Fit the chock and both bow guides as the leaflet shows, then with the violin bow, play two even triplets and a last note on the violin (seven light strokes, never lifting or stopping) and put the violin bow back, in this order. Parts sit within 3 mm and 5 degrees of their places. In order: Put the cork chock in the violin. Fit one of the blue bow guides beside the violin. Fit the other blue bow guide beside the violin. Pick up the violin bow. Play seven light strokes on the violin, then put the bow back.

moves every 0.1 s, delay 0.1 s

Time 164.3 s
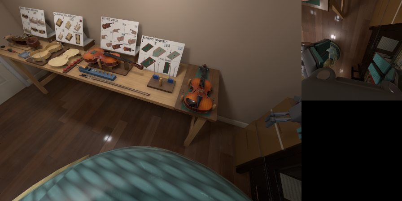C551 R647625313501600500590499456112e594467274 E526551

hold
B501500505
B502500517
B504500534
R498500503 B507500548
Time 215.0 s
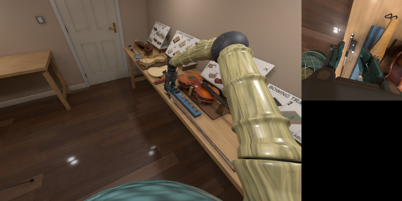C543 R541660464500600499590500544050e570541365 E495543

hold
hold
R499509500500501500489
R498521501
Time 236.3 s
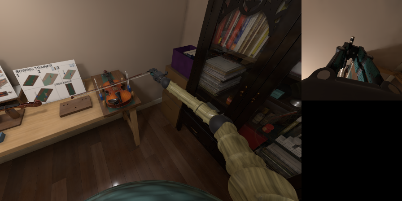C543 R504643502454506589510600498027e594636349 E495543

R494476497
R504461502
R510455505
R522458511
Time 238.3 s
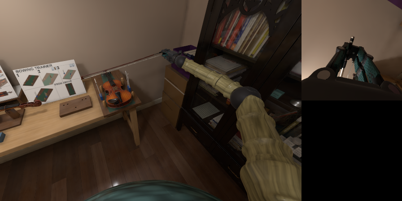C543 R532605517454506589510599499027e609595357 E495543

hold
hold
R498500500
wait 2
R500499499
hold
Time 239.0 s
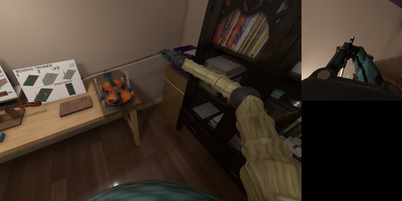C543 R531605517454506589510599499027e608596357 E495543

R498500498499497500500
R495503497499494500500
R493505494498491498500
R492507489496487496500
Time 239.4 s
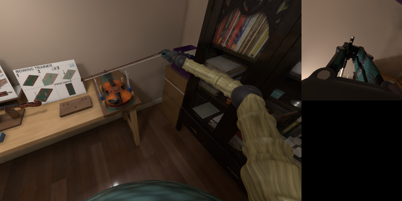C543 R530607516448507585511599499027e609590357 E495543

R493507486495485494500
R495506484493485493500
R495505483492485491500
R497504483492486489500
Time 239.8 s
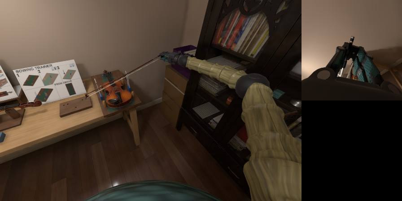C543 R527610511434516573519598496027e608577359 E495543

R498503482492487488500
R498501481492487488500
R499500481492487488500
R499500482493488487500
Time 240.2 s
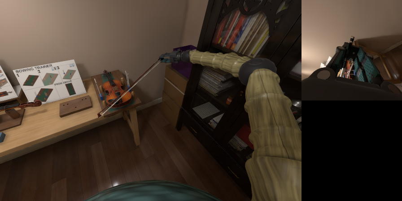C543 R527611503424535555536593492027e604561360 E495543

R499500482493488486500
R500499482494489485500
R500498482495489485500
R499498481495489485500
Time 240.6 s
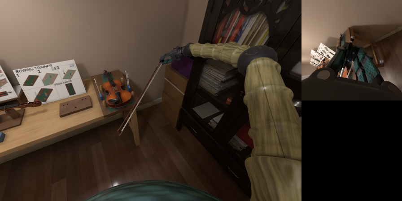C543 R527611495425554537556583492027e597550360 E495543

R499498482495489484500
R499497482496489484500
R498497482496489484500
R498497482497489484500
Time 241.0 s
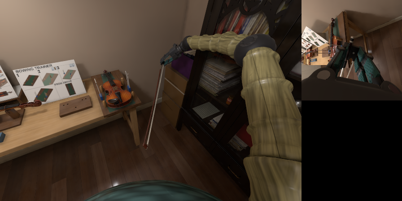C543 R528611487435573521574567498027e590541360 E495543

R498498482498489484500
R497497482498489484500
R496497482498489484500
R495497481499489484500
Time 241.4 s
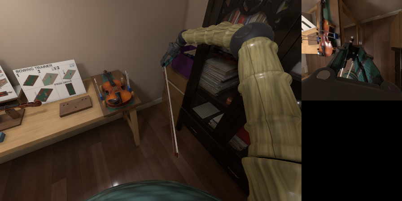C543 R527610480451587510587548510027e582533360 E495543

R495497481500489484500
R494497480499489484500
R493497479499489484500
R492498478500489484500
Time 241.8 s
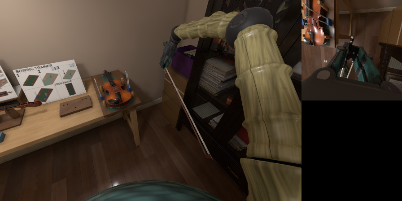C543 R525609471474597502593524527027e570521357 E495543

R492498479500489485500
R492497481500491487500
R494498485499493490500
R495499489499495493500
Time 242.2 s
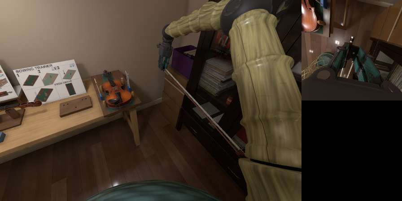C543 R523608463492600500592507539027e564514354 E495543

R497500494500497496500
R498499497500499498500
R499499499
R500500500499500499500
